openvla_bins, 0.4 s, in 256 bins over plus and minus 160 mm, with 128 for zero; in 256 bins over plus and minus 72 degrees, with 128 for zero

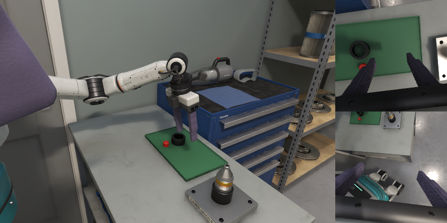R -81 -53 102, 9 64 76, 49 64 -60, 128. L 69 77 817, 15 87 47, 54 33 -78, 74. Base. Camera 533, 4 -90 -43

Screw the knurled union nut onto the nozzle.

128 128 128 128 128 128 255 114 122 191 122 106 133 147 128 128 128
